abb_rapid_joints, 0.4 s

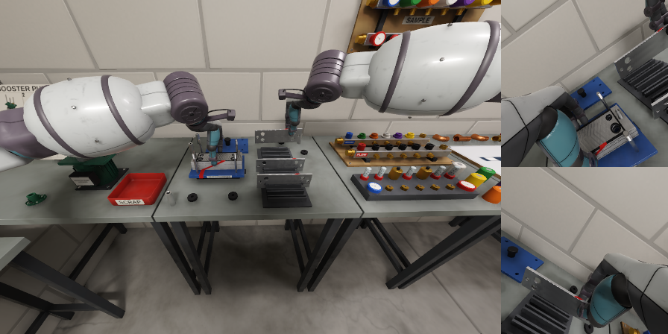R joints 150 47 -110 108 59 -62 72, 849 -168 961, 18 0 -98, 98 0 18, 0, tips 21 46 153, 29 66 155, 5 67 154. L joints 125 45 -82 113 58 -82 68, 776 109 902, 0 0 -100, -100 1 0, 57, tips 21 -17 154, 30 -94 155, 5 -94 155. Torso joints 268. Base. Head -1 37. Camera 268 -2 1230, 79 -2 -61, -2 -100 0
T_ROB_R: MoveAbsJ [149.9,47.2,-109.6,108.1,59.4,-61.9,71.6], vmax, fine, tool0;
T_ROB_R: g_MoveTo 0.0;
T_ROB_R: Set_thumb [21.1,46.5,152.8];
T_ROB_R: Set_index [29.2,66.1,154.6];
T_ROB_R: Set_middle [5.4,66.5,153.8];
T_ROB_L: MoveAbsJ [125.5,45.2,-82.2,113.4,57.8,-82.1,67.8], vmax, fine, tool0;
T_ROB_L: g_MoveTo 56.9;
T_ROB_L: Set_thumb [20.6,-17.1,153.6];
T_ROB_L: Set_index [30.1,-94.5,154.9];
T_ROB_L: Set_middle [5.4,-94.3,154.7];
Set_torso [268.2];
Set_base [0.0,0.0,0.0];
Set_head [-1.4,37.4];

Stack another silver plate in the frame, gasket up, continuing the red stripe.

T_ROB_R: MoveAbsJ [149.5,48.3,-108.5,118.5,39.3,-65.9,86.3], vmax, fine, tool0;
T_ROB_R: Set_thumb [22.4,60.1,148.5];
T_ROB_R: Set_index [28.9,56.5,150.8];
T_ROB_R: Set_middle [5.8,61.9,151.6];
T_ROB_L: MoveAbsJ [130.0,43.2,-80.0,110.0,64.7,-86.0,65.0], vmax, fine, tool0;
T_ROB_L: g_MoveTo 77.0;
T_ROB_L: Set_thumb [21.6,-7.6,153.1];
T_ROB_L: Set_index [30.2,-107.2,154.9];
T_ROB_L: Set_middle [5.4,-106.9,154.8];
Set_torso [267.3];
Set_base [0.0,0.1,0.0];
Set_head [-1.5,37.4];
